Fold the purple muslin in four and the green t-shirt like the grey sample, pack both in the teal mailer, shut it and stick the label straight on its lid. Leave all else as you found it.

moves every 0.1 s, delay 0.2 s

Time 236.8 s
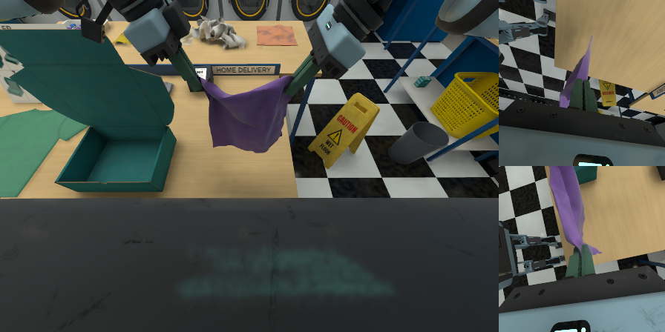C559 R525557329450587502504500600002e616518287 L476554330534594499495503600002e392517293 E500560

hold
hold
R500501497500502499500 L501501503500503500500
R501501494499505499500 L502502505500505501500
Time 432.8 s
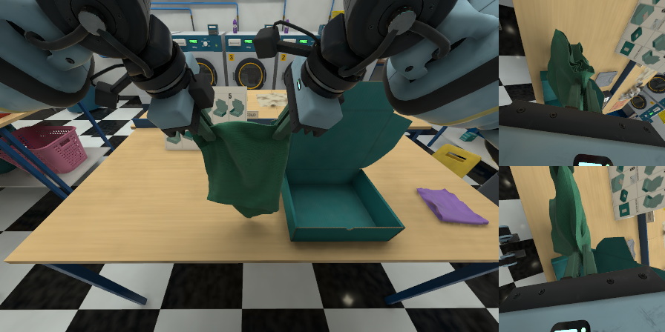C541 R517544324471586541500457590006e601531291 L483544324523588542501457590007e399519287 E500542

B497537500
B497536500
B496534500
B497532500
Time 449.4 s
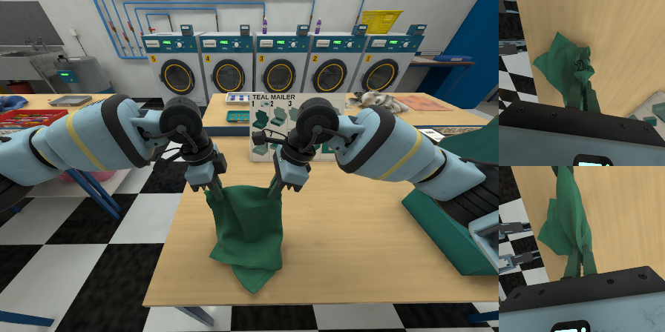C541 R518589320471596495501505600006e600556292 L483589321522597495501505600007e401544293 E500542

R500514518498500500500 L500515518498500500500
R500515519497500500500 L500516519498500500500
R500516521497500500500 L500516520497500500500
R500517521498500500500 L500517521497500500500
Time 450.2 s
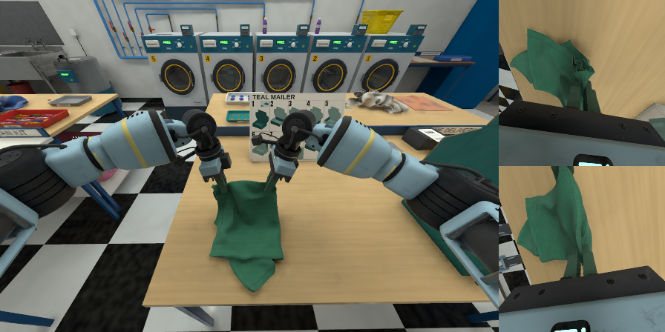C541 R518602336471595488500513599006e593561294 L483602336522597487501513599007e410550296 E500542

R500516516498500500500 L500517516498500500500
R500516515 L500515515498500500500
R500515514499501500500 L500514513498500500500
R500513513498501500500 L500514512498500500500
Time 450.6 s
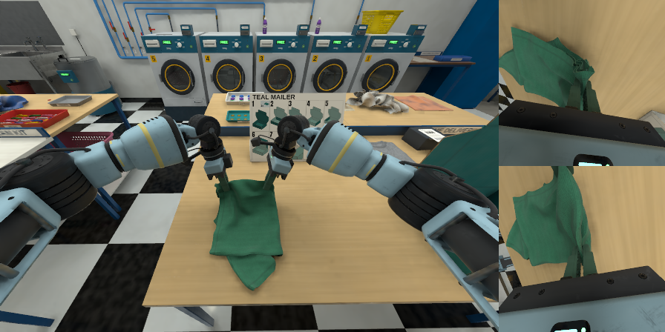C541 R518609344471594484500517599006e586563296 L483609344522596484501517599007e417554298 E500542

R500512511498500500500 L500513511
R500512510 L500511510499500500500
R500511509499500500500 L500510509498500500500
R500509508 L500509508
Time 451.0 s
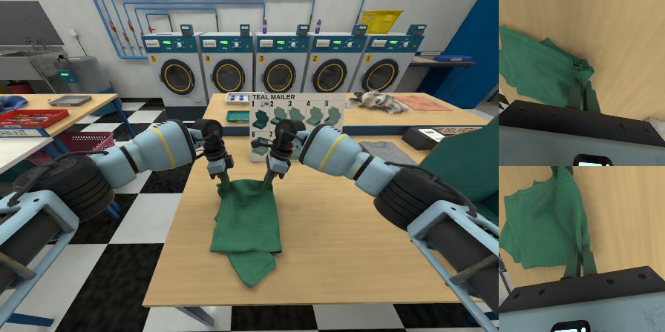C541 R518616349471594481501520598006e578564297 L483616350522596481501519598007e425557299 E500542

R500508507499500500500 L500509506499500500500
R500508505 L500508505
R500507505499500499500 L500507505499500500500
R500507505 L500506505
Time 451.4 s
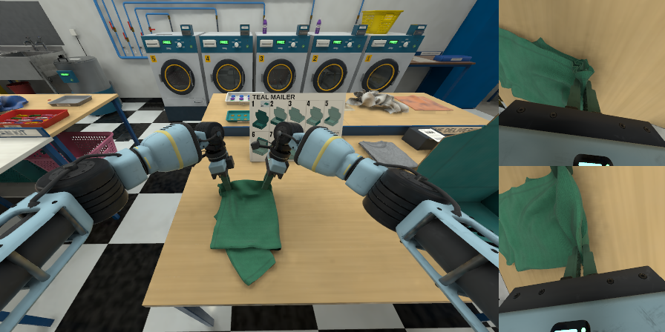C541 R518619352470593480500521598006e574565298 L483619352522595479501521598007e429559300 E500542

R499505505499500500500 L500506504499500500500
R500504503
L500501501
hold
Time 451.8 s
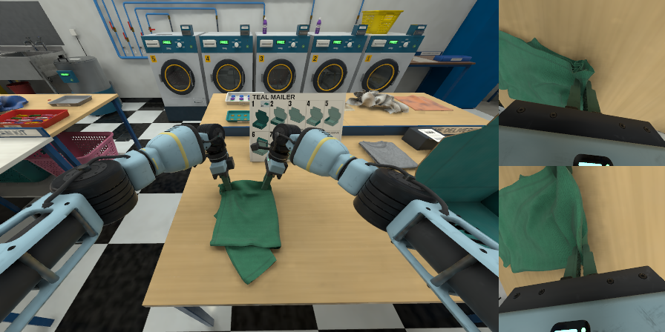C541 R518622354471593478501523597006e570565298 L483622354522595478501523597007e433560300 E500542

hold
R500500500
R500500500500500500513 L500500500500500500512
R500500502502500500500 L500500502502500500500
R500500504504500500500 L500500505504500500500
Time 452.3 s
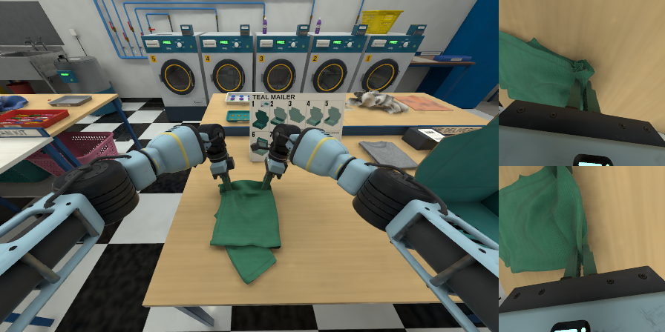C541 R518622354471593479501523597006e569565298 L483622354522595478501522597007e434560300 E500542

R500500507506500500500 L500500507505500500500
R500499510507500500500 L500500509506500500500
R500499511507500500500 L500500511507500500500
R500500511507500500500 L500500512507500500500
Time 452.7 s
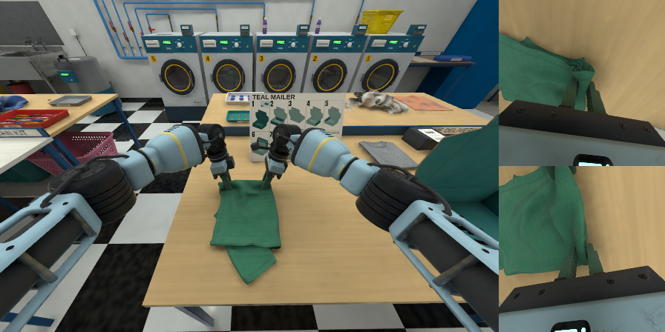C541 R518622357471594485501516599019e571565298 L483622357522596484501516599019e433560300 E500542

R500500511507500500500 L500499512507500500500
R500499512507500500500 L500499512507500500500
R500498512507500500500 L500498512507499500500
R500496511507500500503 L500496511507500500503
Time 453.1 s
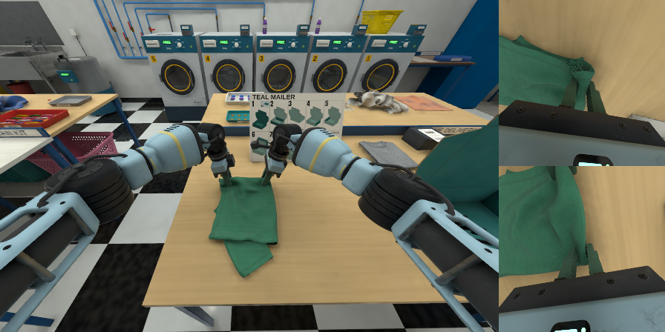C541 R518622361471596495501506600019e572564298 L483621362522597494501506600019e432559300 E500542

R500492510507500500500 L500492510506500500500
R500487509507500500503 L500487509505500500504
R500481503507500501500 L499481505504500500500
R500475495507500501504 L497475500503500500504
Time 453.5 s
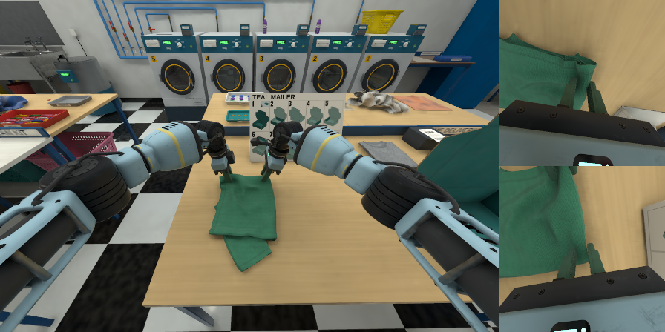C541 R518619366471596505500495600025e573563298 L483619366522597503501497600026e430558300 E500542

R500472484507500500500 L495472494
R500473476506500500500 L495474491
R500484483 L497484494
R500495494 L499494498
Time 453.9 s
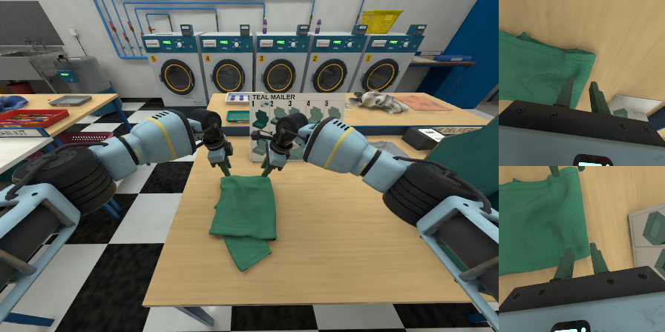C541 R518608362471594515500484599029e583560297 L482608366522597507501493600030e425553300 E500542

L500500500
R500500501500500500500
R500500499
R500499495500501500500 L500499499500502500500
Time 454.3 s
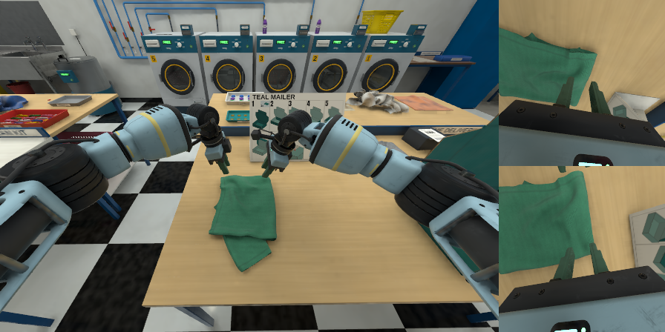C541 R518606359471594517501483599029e588559296 L481605364522597506501493600030e423551300 E500542

R501499491499503500500 L499499500501504500500
R501499489499503500500 L498499500501505501500
R500499488499503499500 L498499499501505501500
R499499487499503499500 L499498499500505501500
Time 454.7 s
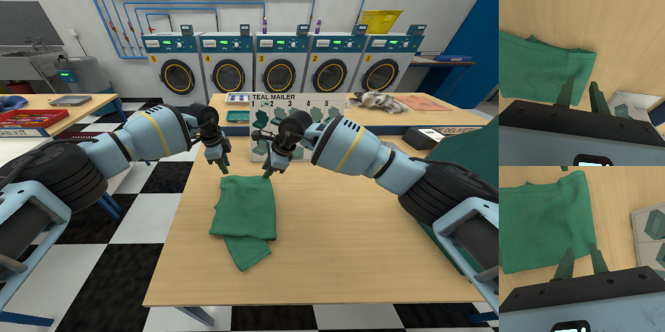C541 R518605356471594517504483599029e590560295 L481605364522597506506492600030e422551300 E500542

R499498487499503500500 L499498499500505501500
R500498486499504500500 L499498499501506501500
R499498485499504500500 L498499499501506501500
R499499484499504499500 L498499499501507502500
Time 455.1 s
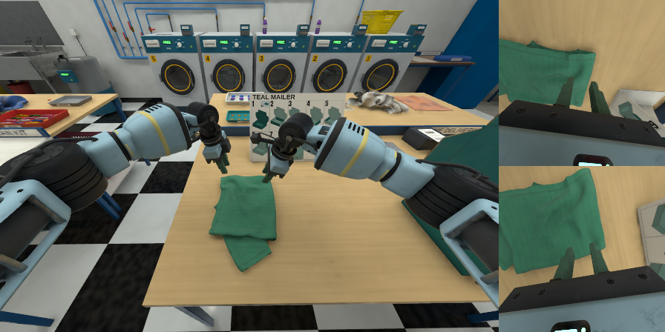C541 R518604351473595517508484598029e592560295 L481604364521598505512492599030e423550300 E500542

R498499483498505499500 L498498499501508502500
R498498481498506500500 L498498499501508501500
R498498480498506500503 L498498498501508501503
R498499480498506499500 L498499497501509502500
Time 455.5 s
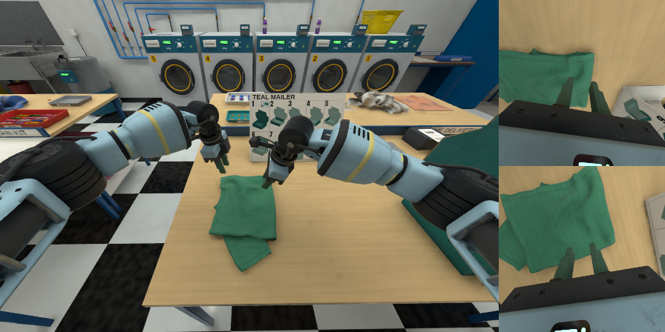C541 R517604344475595518515486598029e594560294 L480604364519598505524491597030e422550300 E500542

R497499480498506499500 L498498498501510502500
R496499479498506499500 L498499498501511502500
R495499478498507499500 L499499498501511502500
R495499478498508499500 L499499497502512502500
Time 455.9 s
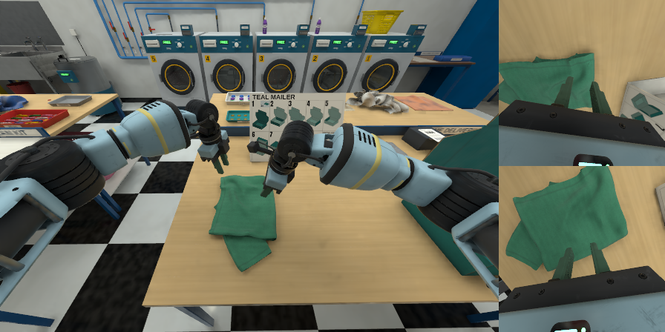C541 R516603335477596518524488596032e596560293 L479603363518598504537490592033e422549300 E500542

R495499479498508499500 L499499497502512502500
R494500479498508499500 L499499497501513502500
R494500480498508499500 L499500497501513502500
R493500482498511499500e494498503 L500500496501513502500
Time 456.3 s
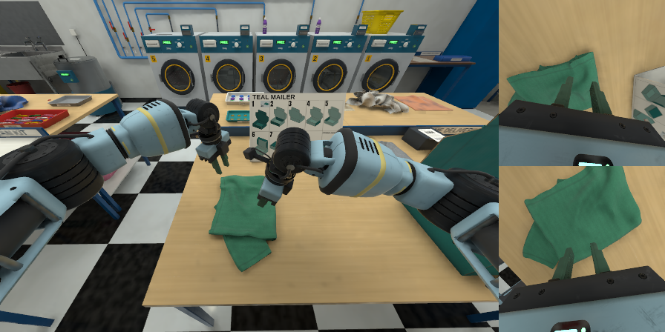C541 R513602326481597518536490593032e596560293 L478603361515599503554489584033e422548300 E500542

R493500483498515500503 L500501496501514502500
R491500483497517500500 L500501496501514502500e500496500
R490501483497518499500 L501501496501514502503
R489502484498518499500 L501500496501514501500
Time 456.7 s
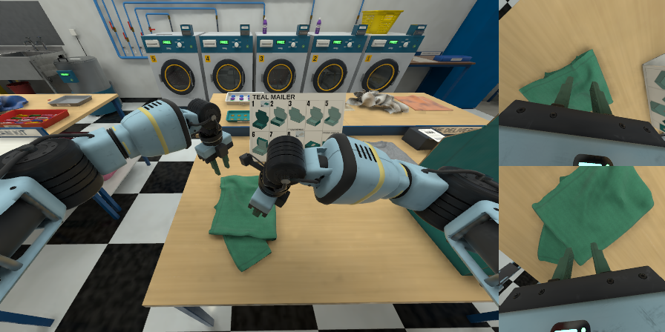C541 R510602318485597519553492585035e594560294 L478603360513599502570489570033e422548300 E500542

R487502485498518500500 L501502495500514501500
R486502485498518500500 L501502495500513501500
R486502486498518499500 L502502495501513501500
R485502487498517499500 L502503495501513501500
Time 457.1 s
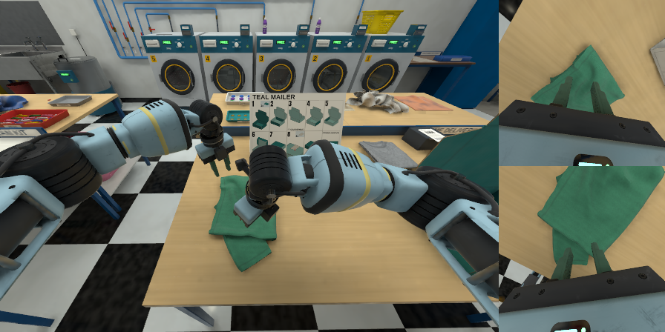C541 R505603311490598519573494568035e587561296 L479603358511599501584490554036e422547300 E500542

R484502488499516500500 L502503496500512502500
R485502490499515500500 L502502496500511502500
R485503491498514499500e480496503 L502502496501511501500
R485503491498514499500e481488504 L502502496501511501500
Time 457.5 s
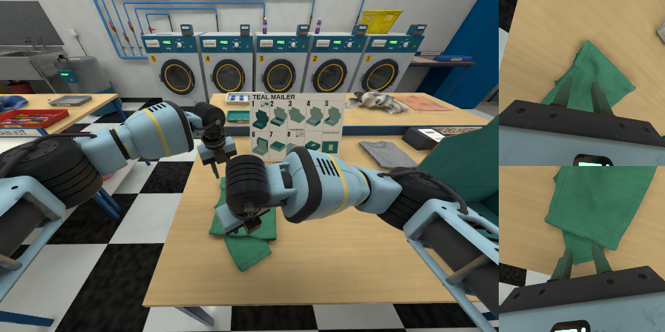C541 R498604306496598519588495547035e577563298 L480604356509600500592492538036e422548300 E500542

R485502492499513500500e483485504 L502503496501510501500
R486503493499512500500e483492503 L503503496500509501500
R488502494499511500503 L502502496500508501500
R488502494499509500500 L502501497500507500500
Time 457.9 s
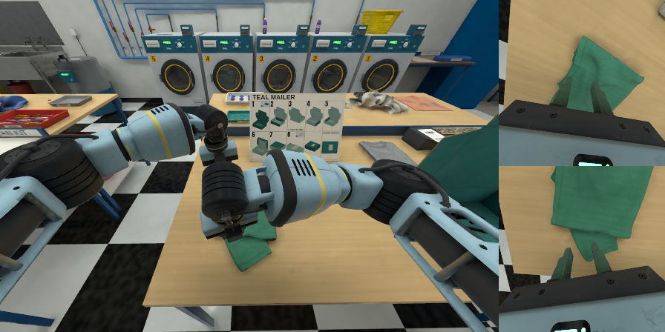C541 R492605303500599517596495528035e568560299 L480606354507600500597493522036e422548300 E500542

R488502495499509500500 L502501497501507500500
R489503496499509500500e486499499 L502503497501506501500
R490502496499508500500e488494500 L502503498500506501500
R491502497500507500500e489492500 L502502498500506500500
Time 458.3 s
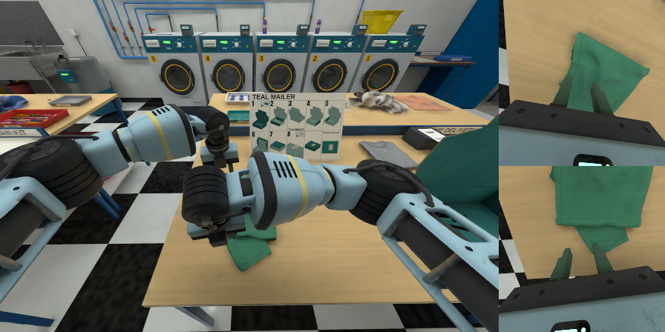C541 R487606300503599516599495514038e561560299 L481606352507600500599493511036e422548300 E500542

R491502498500507500500e489494500 L502502497500505500500
R491501498499506500500e489497499 L502501497500505501500
R492502498499506500500e491500499 L501502498500505501500
R495501499 L501501499
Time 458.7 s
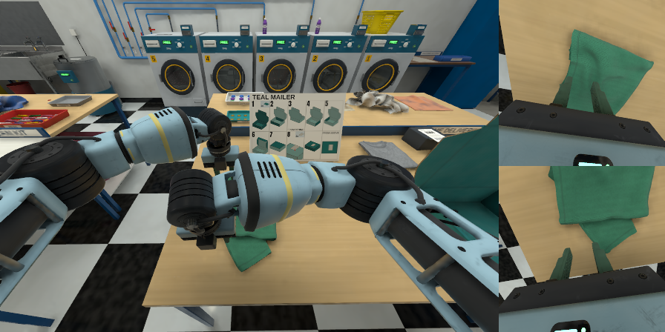C541 R482607299505599515600495503038e556557299 L482607352506600499600494503036e422549300 E500542

hold
hold
hold
B501500500
B509504500
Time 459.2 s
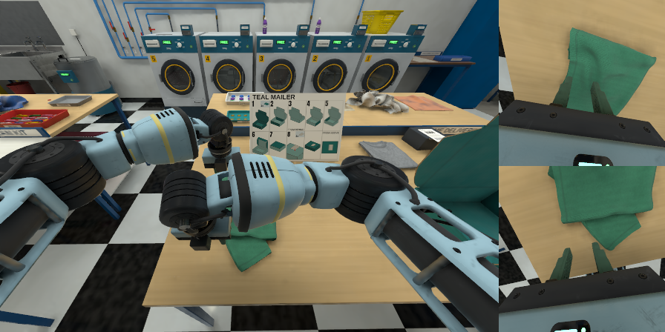C541 R481607299505599514600495499038e554557299 L482608351505600499600495500036e423549300 E500542

B522510500
B533514500
B536515500
B527511500
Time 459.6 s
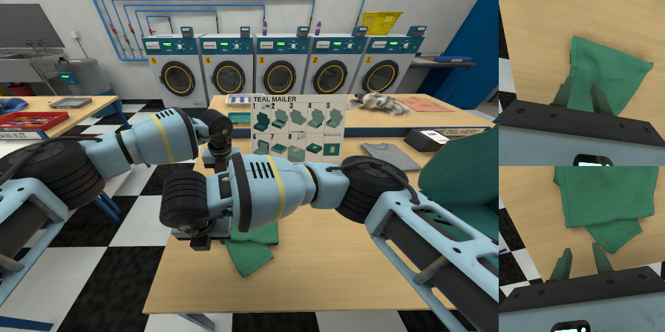C541 R481607299505599514600495499038e554557299 L482607351505600500600495500036e423549299 E500542

B512505500
hold
hold
hold
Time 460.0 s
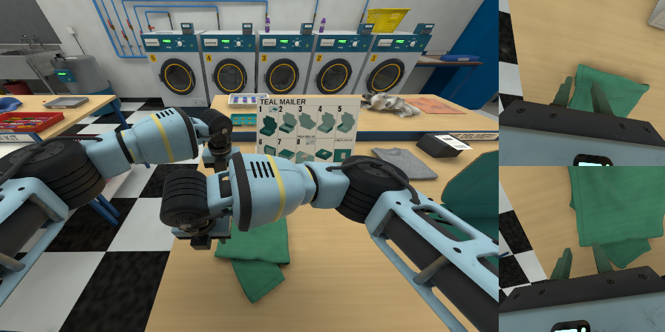C541 R481608299505599513600495499038e554557298 L482608351505600499600495500036e423549299 E500542

hold
hold
hold
R500501499 L500500499
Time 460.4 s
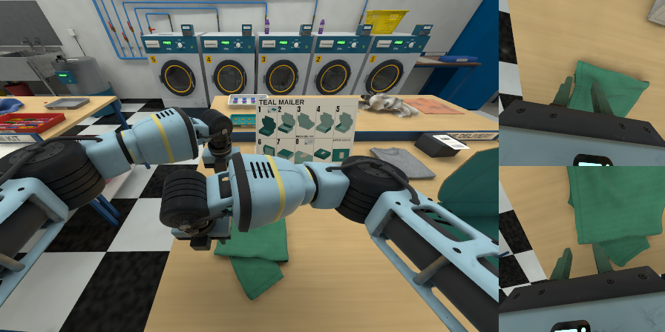C541 R481608299505599514600495499038e554557299 L482608351505600499600495500036e423549300 E500542

R500506501 L500505502
R501512502499500500500 L499510504
R502517502 L499515505
R501521502498500500500 L499518505
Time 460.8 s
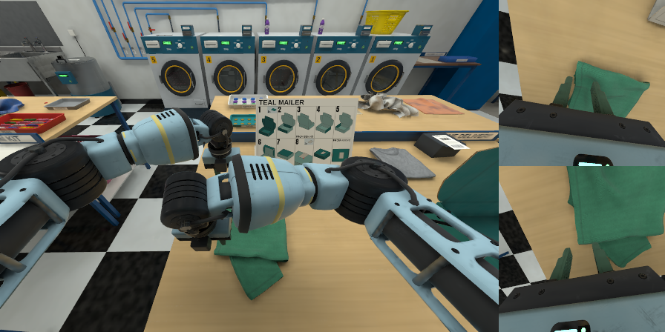C541 R481609299505599514600495499038e554558299 L482609352505600499600495500036e423549300 E500542

R501523502 L499521504501500500500
R501524501499500500500 L499522503
R500522500499500500500 L499521501
R499518500 L500517501
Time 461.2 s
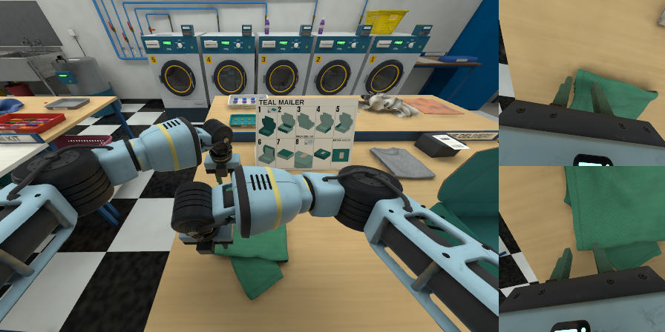C541 R482620300505599511600495499038e555564298 L482619354505600500600495500036e425554300 E500542

R500513500 L500513500
R500509500 L500509500
L500505500
R500501500
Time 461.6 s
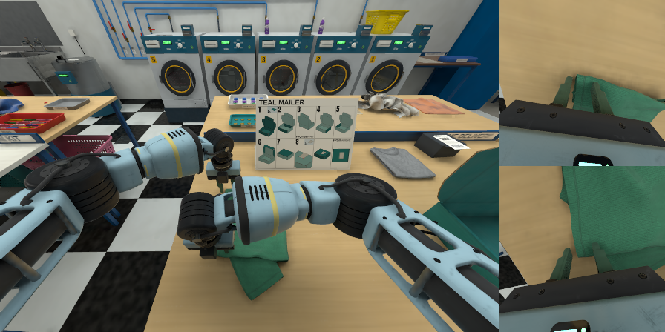C541 R481626300505599510600495499038e555567297 L482624354505600500600495500036e426557300 E500542

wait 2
R500500500500500500494 L500500500500500500497
hold
R501500500
hold
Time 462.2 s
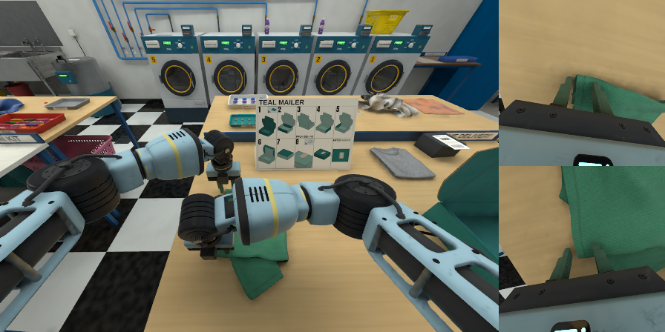C541 R481626300505599511600495499038e555567297 L482625354505600500600495500033e426558300 E500542

R500500500500500500494 L500501500500500500494
R500500500 L501501500
hold
hold
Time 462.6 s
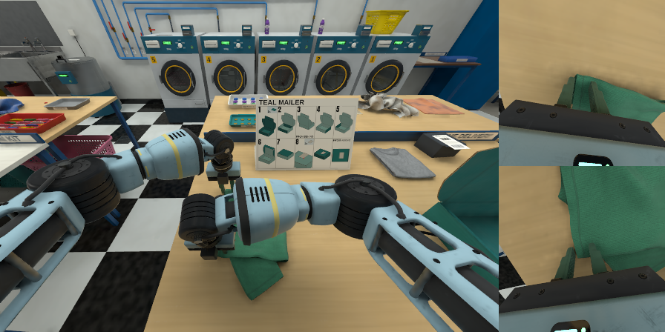C541 R482626300505599511600495499026e555567297 L482625354506600500600494500027e426558300 E500542

R501500500500500500493 L500500500500500500492
hold
hold
hold
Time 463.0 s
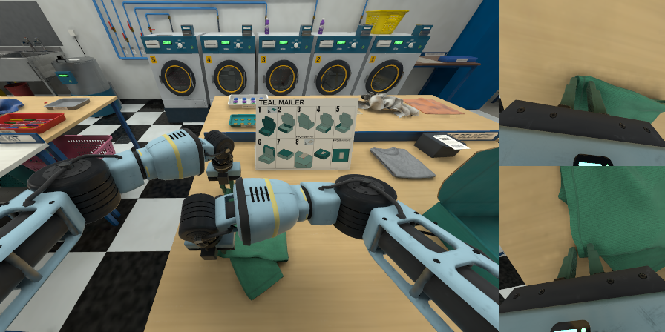C541 R482626300505599511600495499019e555567297 L482625354506600500600494500019e426558300 E500542

R500500500500500500494 L500500500500500500495
hold
R501500500 L501501500
hold
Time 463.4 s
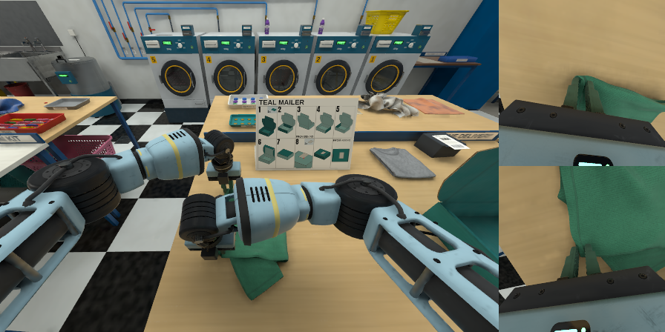C541 R482626300505599511600495499013e555567297 L482625354506600500600494500014e426558300 E500542

hold
R500500501500500500495 L500500500500500501495
hold
L501500500500500500500
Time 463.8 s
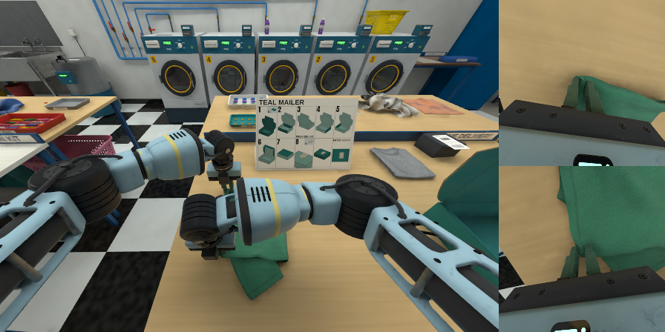C541 R482626300505599511600495499008e555567297 L482625354506600500600494500009e426558300 E500542

R501500500
R501500500500500500495 L500501500500500500495
hold
L501500500
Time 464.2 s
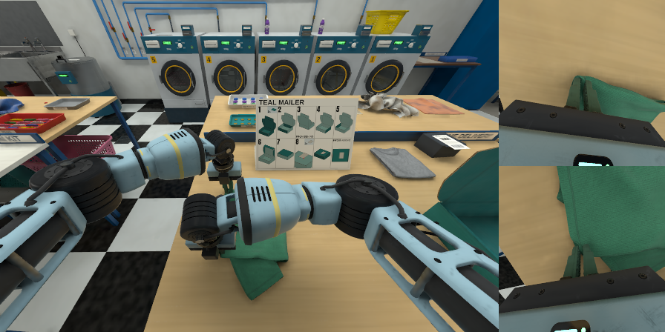C541 R482626300505599511600495499003e556567297 L483625354505600500600495500003e427558300 E500542

hold
hold
R501497500 L500497500500500500490
R501492500 L501493500
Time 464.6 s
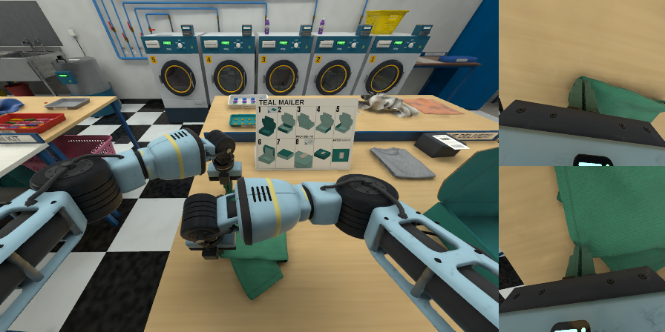C541 R482626300505599511600495499003e556567297 L483625354505600500600495500003e427558300 E500542

R502489500 L502489500
R503487500 L503486500
R504485500 L504484500
R504486500 L504485500
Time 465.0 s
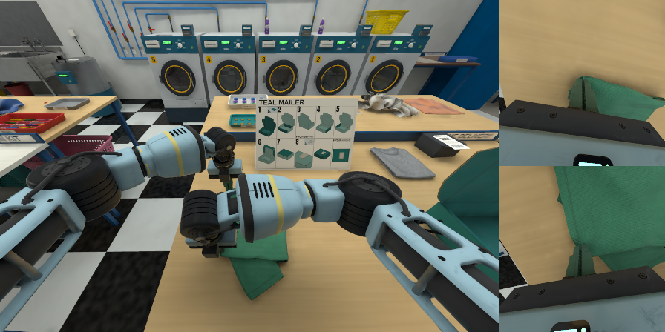C541 R483623300505599511600495499003e556566298 L483621354505600500600495500002e427556300 E500542

R502491500 L503491500
hold
hold
hold
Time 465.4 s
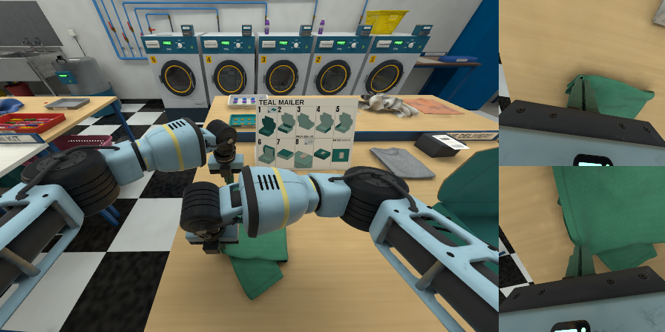C541 R484618300505599511600495499003e558563298 L485616354505600500600495500002e427553300 E500542

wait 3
R502494499 L502494500
R505487499 L504488500
R507482500 L506482500
R508479500 L508480500
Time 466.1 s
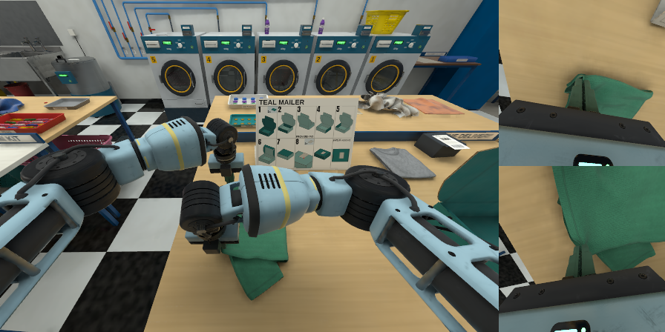C541 R485615300505599511600495499003e559562299 L486614354505600500600495499002e428552301 E500542

R510475499500500501500 L510476501500500501500
R512473499 L512473501
R514470500499500501500e515479503 L514471501500500501500
R515470500499500501500e517470503 L515471500
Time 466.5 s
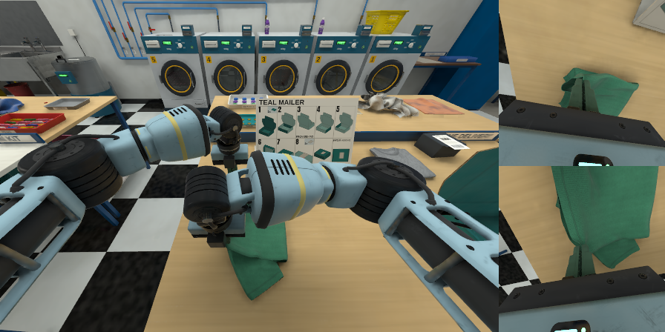C541 R489606299504599511600496499003e562558299 L489605354504600500600496499002e430549301 E500542

R516472500500500501500e518473502 L515472500500500502500
R515476500500500501500e517483500 L514475500
R513480500500500502500 L514479500500500502500
R511484500 L512483500
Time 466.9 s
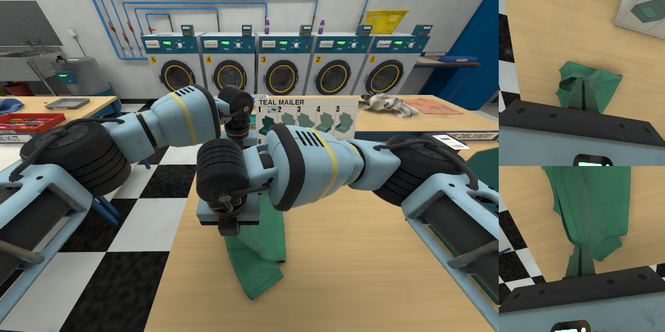C541 R496593299502599511600498499003e570547300 L496592354502600500600498500002e439540301 E500542

R509488500 L509488500500500501500
R507490500 L506491500
L504495500
R501498501500500501500
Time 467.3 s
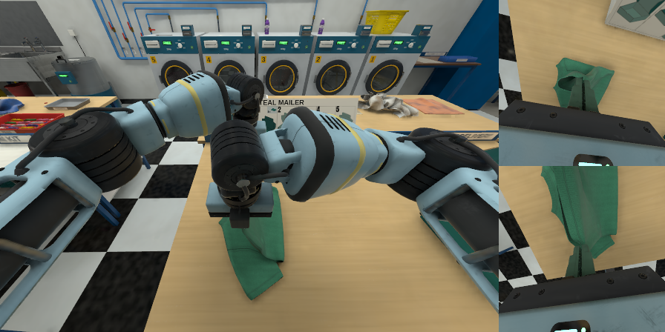C541 R500587299501599511600499499003e574545300 L500586354501600500600499499002e444538301 E500542

R500500500
hold
hold
hold
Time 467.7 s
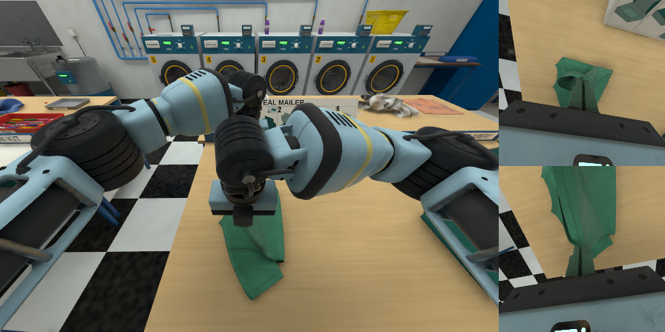C541 R501587299500599511600500499003e576544300 L501586354501600500600499499002e445537301 E500542

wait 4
B500497500
B500492500
B500487500
B500482500
B500478500
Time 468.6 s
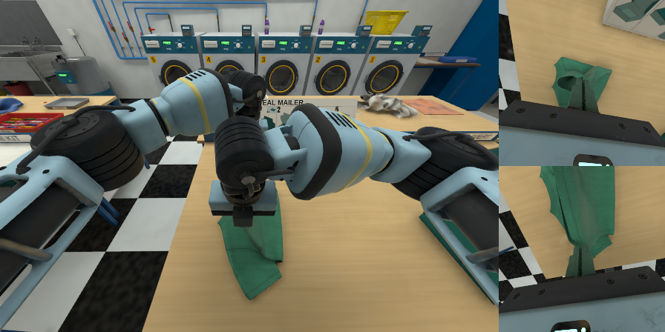C541 R501587299500599511600500499003e576544300 L501586354501600500600499499002e445537301 E500542

B500474500
B500471500
B500468500
B500466500
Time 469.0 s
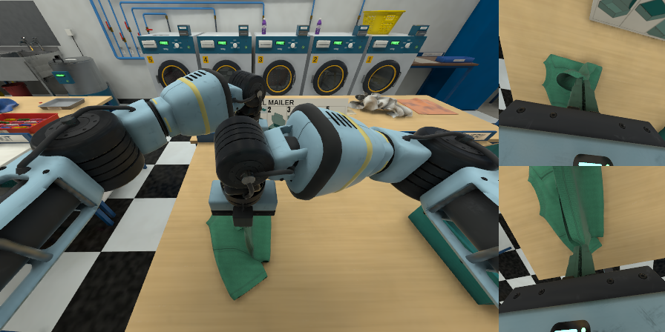C541 R501587299500599511600500499003e576544300 L501586354501600500600499499002e445537301 E500542

B500464500
B500463500
B500463500
B500463500
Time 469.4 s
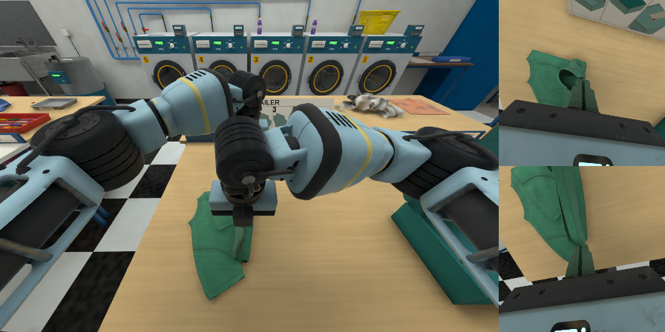C541 R500587299500599511600500499003e574544300 L501586354501600500600499499002e443537301 E500542

B500465500
B500467500
B500470500
B500472500
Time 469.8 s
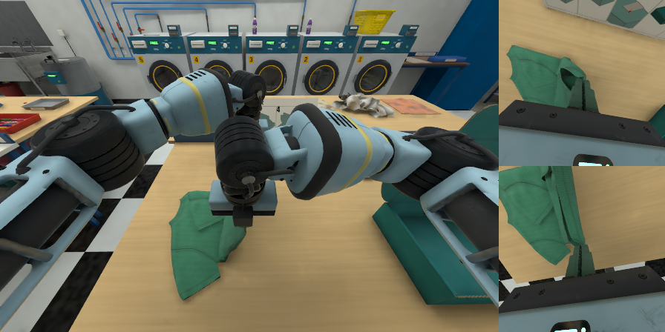C541 R500587299500599511600500499003e574544300 L501586354501600500600499499002e443537301 E500542

B500477500
B500481500
B500485500
B500490500
